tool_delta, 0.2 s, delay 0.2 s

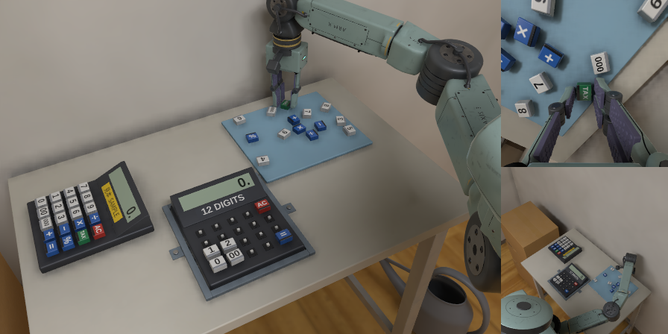R 59 657 976, 0 100 0, -88 0 47, 27. Base. Camera 1510, -3 67 74, 100 4 0

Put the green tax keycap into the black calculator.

R501501500500500500489 B500500500
